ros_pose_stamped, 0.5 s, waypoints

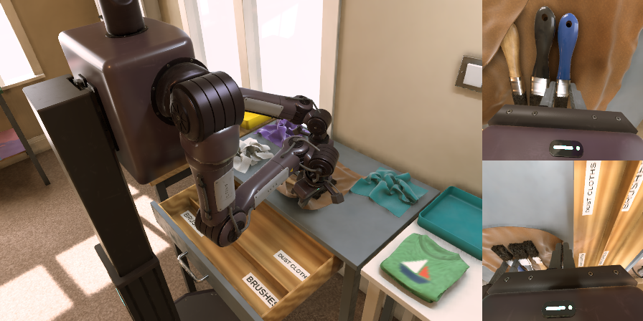R 392 -142 863, 0 33 -94, -100 0 0, 2. L 569 -40 819, 0 0 -100, 100 5 0, 27. Base. Camera -178 -685 1613, 45 67 -59, 78 -61 -10
right_pose: {position: {x: 0.3924, y: -0.1420, z: 0.8628}, orientation: {x: -0.696, y: 0.697, z: 0.120, w: 0.120}}
right_gripper: {position: 0.0024}
left_pose: {position: {x: 0.5690, y: -0.0399, z: 0.8189}, orientation: {x: 0.689, y: 0.725, z: -0.001, w: 0.000}}
left_gripper: {position: 0.0269}
base: {forward: 0.0000, left: 0.0000, turn_left: 0.000}

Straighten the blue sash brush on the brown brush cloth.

right_pose: {position: {x: 0.3925, y: -0.1418, z: 0.8627}, orientation: {x: -0.696, y: 0.697, z: 0.120, w: 0.119}}
right_gripper: {position: 0.0040}
left_pose: {position: {x: 0.5550, y: -0.0388, z: 0.8188}, orientation: {x: 0.701, y: 0.713, z: -0.002, w: 0.001}}
left_gripper: {position: 0.0244}
